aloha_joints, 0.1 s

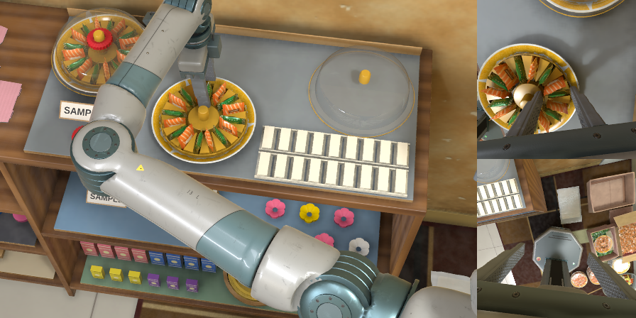R joints 114 5 -67 110 -59 103 -66, 356 64 1145, 0 0 -100, 0 -100 0, 128. L joints -37 91 39 88 95 -91 108, 451 692 888, 3 -8 -100, 94 34 0, 57. Torso joints 609. Base. Camera -352 167 2213, 44 25 -86, 47 -88 -1
[-0.649, 1.580, 0.688, 1.534, 1.658, -1.580, 1.885, 0.45, 1.984, 0.088, -1.178, 1.928, -1.023, 1.791, -1.156, 1.00, 0.609, 0.000, 0.000, 0.000]

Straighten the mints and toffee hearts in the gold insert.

[-0.650, 1.583, 0.687, 1.532, 1.661, -1.578, 1.885, 0.42, 1.984, 0.088, -1.178, 1.928, -1.023, 1.791, -1.156, 1.00, 0.609, 0.000, 0.000, 0.000]
